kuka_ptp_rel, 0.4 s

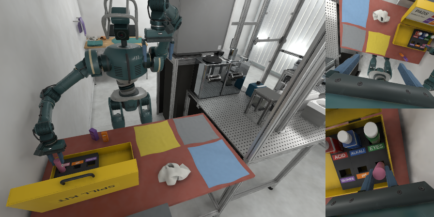R joints 34 58 -34 83 61 -78 11, 505 -450 112, 22 -1 -97, 0 -100 1, 29. L joints 152 10 -132 61 -27 104 -145, 445 111 606, 0 0 -100, 0 -100 0, 110. Torso joints 480. Base. Camera 1117 -89 843, -75 26 -60, 30 95 4

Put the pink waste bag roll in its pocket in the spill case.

R: PTP_REL {A1 -0.32, A2 -0.22, A3 -0.10, A4 -0.32, A5 -0.20, A6 0.52, A7 -0.09}
R: GRIP(19.0)
